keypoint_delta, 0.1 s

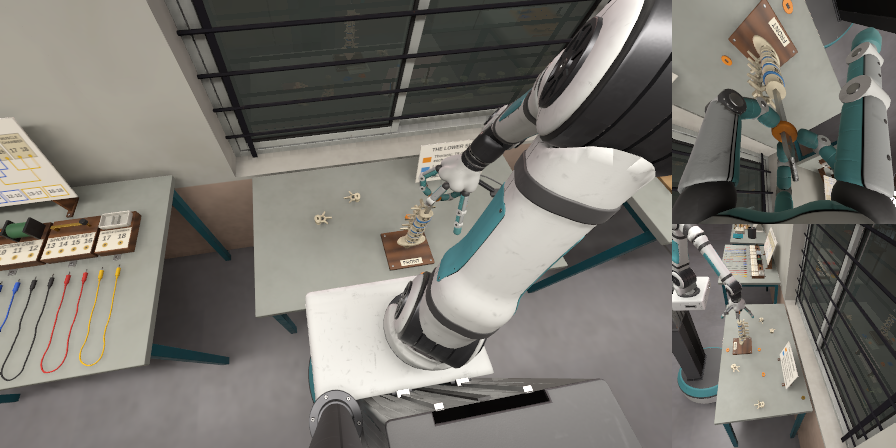R 268 638 426, -30 95 -4, -95 -30 -12, 29, tips 0 -22 132, 102 -33 139, 14 19 133, -14 19 132, -93 -30 143. Base. Camera 981, 0 88 48, 100 0 0

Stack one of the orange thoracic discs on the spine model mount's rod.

R516520502450486493482485497t500502499i500501500m498498499r501498499l499500500 B500500500
